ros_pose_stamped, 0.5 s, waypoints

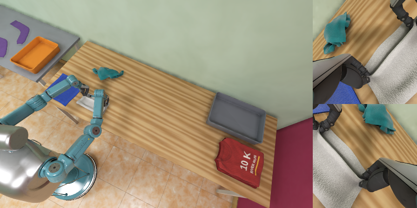R 653 -136 30, -43 -4 -90, 90 9 -44, 0, tips 14 40 124, 22 51 126, 5 53 125. L 661 75 29, -43 6 -90, -89 13 44, 0, tips 13 -42 123, 20 -56 126, 4 -55 125. Base. Camera 251 -697 1296, 43 11 -90, 40 -91 8
right_pose: {position: {x: 0.6534, y: -0.1359, z: 0.0301}, orientation: {x: -0.653, y: -0.723, z: 0.165, w: 0.151}}
right_gripper: {position: 0.0000}
right_thumb: {thumb_x: 0.0144, thumb_y: 0.0401, thumb_z: 0.1240}
right_index: {index_x: 0.0221, index_y: 0.0508, index_z: 0.1259}
right_middle: {middle_x: 0.0048, middle_y: 0.0532, middle_z: 0.1249}
left_pose: {position: {x: 0.6612, y: 0.0749, z: 0.0294}, orientation: {x: 0.638, y: -0.737, z: -0.169, w: 0.146}}
left_gripper: {position: 0.0000}
left_thumb: {thumb_x: 0.0131, thumb_y: -0.0417, thumb_z: 0.1227}
left_index: {index_x: 0.0201, index_y: -0.0560, index_z: 0.1262}
left_middle: {middle_x: 0.0044, middle_y: -0.0548, middle_z: 0.1252}
base: {forward: 0.0000, left: 0.0000, turn_left: 0.000}

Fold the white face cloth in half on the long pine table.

right_pose: {position: {x: 0.6583, y: -0.1366, z: 0.0290}, orientation: {x: -0.658, y: -0.728, z: 0.144, w: 0.130}}
right_gripper: {position: 0.0001}
right_thumb: {thumb_x: 0.0184, thumb_y: 0.0679, thumb_z: 0.1108}
right_index: {index_x: 0.0186, index_y: 0.0304, index_z: 0.1161}
right_middle: {middle_x: 0.0050, middle_y: 0.0439, middle_z: 0.1202}
left_pose: {position: {x: 0.6662, y: 0.0763, z: 0.0288}, orientation: {x: 0.642, y: -0.742, z: -0.149, w: 0.127}}
left_thumb: {thumb_x: 0.0183, thumb_y: -0.0658, thumb_z: 0.1119}
left_index: {index_x: 0.0197, index_y: -0.0337, index_z: 0.1167}
left_middle: {middle_x: 0.0042, middle_y: -0.0456, middle_z: 0.1209}
base: {forward: 0.0001, left: -0.0002, turn_left: 0.000}
